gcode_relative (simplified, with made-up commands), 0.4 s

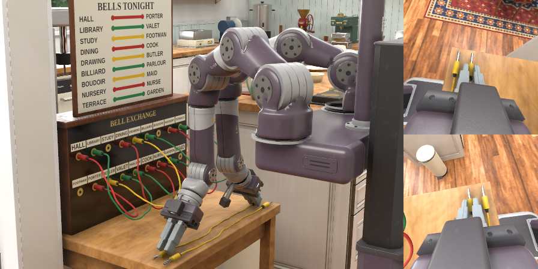R 354 -231 20, 1 -71 -71, -100 -1 -1, 12. L 353 224 22, 0 72 -70, 100 -1 -1, 13. Base. Camera -532 1380 646, 55 -81 -22, -83 -56 1

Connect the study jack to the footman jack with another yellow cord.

T1 G91 G1 X6.0 Y5.9 Z71.6 A-0.2 B-0.1 C9.6 S0.3
T2 G91 G1 X6.0 Y-4.0 Z72.1 A-0.1 B-0.4 C-10.3 S0.0
